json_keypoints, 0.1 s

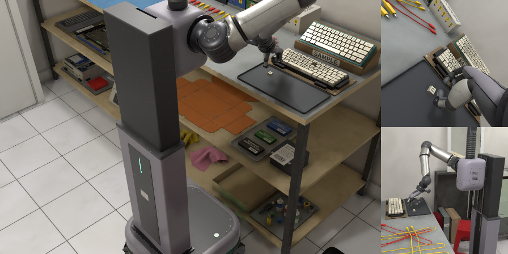R 430 -78 45, 0 0 -100, 100 3 0, 10, tips 15 23 91, 15 56 92, 5 36 62, -8 34 55. Base. Camera -784 -1043 976, 50 60 -62, 75 -66 -4
{"arm": {"points": [430.3, -78.1, 164.6, 414.5, -78.9, 44.7, 444.9, -78.0, 44.5], "thumb": [14.5, 23.1, 90.8], "index": [14.6, 56.0, 91.8], "middle": [5.4, 36.5, 61.9], "ring": [-8.3, 34.0, 55.1]}, "base": [0.0, 0.0, 0.000]}

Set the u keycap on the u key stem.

{"arm": {"points": [430.1, -77.7, 153.0, 414.3, -78.5, 33.1, 444.9, -77.6, 33.0], "thumb": [14.6, 22.5, 90.8], "index": [14.6, 55.9, 91.9], "middle": [5.4, 36.6, 61.8], "ring": [-8.2, 34.1, 55.0]}}
